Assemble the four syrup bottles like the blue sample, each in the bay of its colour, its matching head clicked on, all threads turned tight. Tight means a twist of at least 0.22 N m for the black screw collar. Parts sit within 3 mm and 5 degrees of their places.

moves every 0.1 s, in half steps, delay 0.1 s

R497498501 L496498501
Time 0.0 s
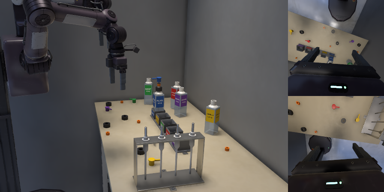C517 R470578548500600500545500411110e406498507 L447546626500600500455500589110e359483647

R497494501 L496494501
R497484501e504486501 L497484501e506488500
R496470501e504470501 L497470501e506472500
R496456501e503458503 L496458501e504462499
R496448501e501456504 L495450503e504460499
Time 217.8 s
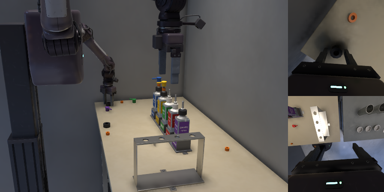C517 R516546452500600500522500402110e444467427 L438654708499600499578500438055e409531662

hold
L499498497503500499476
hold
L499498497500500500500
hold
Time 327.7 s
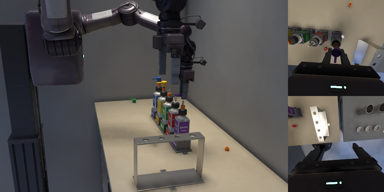C517 R516546452500600500522500402110e444467427 L543592555499600500523500403027e480502592

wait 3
L494502500
L494508500500498500500
L494518500
L495524503
L495522503
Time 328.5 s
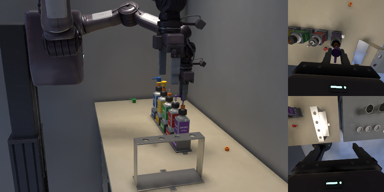C517 R516546452500600500522500402110e444467427 L542594555499600500524500403028e480504592

L495530503
L497538503
L497544503
L497546503
L494540506
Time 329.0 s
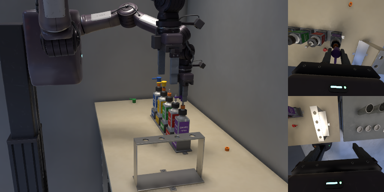C517 R515546451500600500522500402110e445467427 L543597554500600500524500403029e481506591

hold
hold
L493522508
L493512508
L493502508
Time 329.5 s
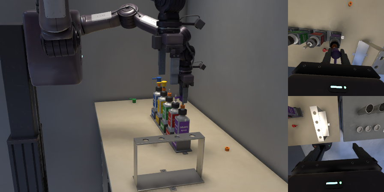C517 R516546452500600500522500402110e445467427 L543597554500600500523500403028e481505592

L494492506
L493490502
L494490500
hold
L495496503
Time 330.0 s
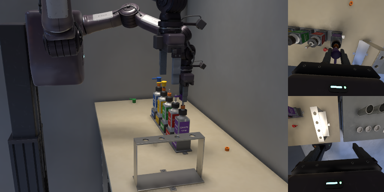C517 R516546452500600500522500402110e444467427 L542596555499600500524500403028e480504592

hold
hold
hold
hold
L496498501
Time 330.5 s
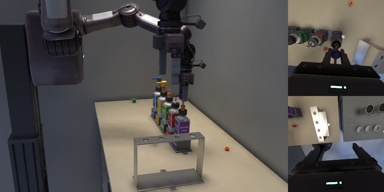C517 R516546452500600500522500402110e444467427 L542595555499600500524500403028e480504592

hold
hold
hold
L497500501
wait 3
L497492501
L497484501
